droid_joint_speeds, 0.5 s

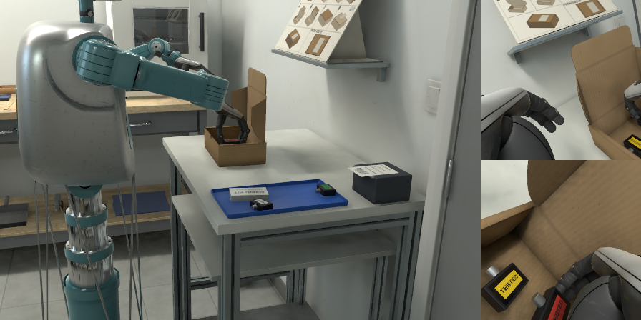R joints 77 -3 -91 81 36 -94 87, 491 53 975, -2 -14 -99, 99 -10 -1, 44, tips 14 15 124, 21 74 126, 4 75 125. L joints 9 65 5 120 86 -55 13, 446 291 1113, 11 -47 -88, -93 27 -26, 80, tips 15 1 124, 21 -94 125, 4 -94 126. Torso joints 383. Base. Camera -84 -1526 1442, 34 89 -30, 93 -35 1

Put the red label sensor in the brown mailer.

[-0.09, -0.03, -0.05, -0.10, -0.07, 0.08, 0.01, 0.69, 0.000, 0.000, 0.000, 0.000, 0.000, 0.000, 0.000, 0.000, 0.000, 0.00, 0.00, 0.00, 0.00, 0.00, 0.00, 0.00, 0.16, 0.000, 0.000, 0.000, 0.000, 0.000, 0.000, 0.000, 0.000, 0.000, 0.000, 0.000, 0.000, 0.000]
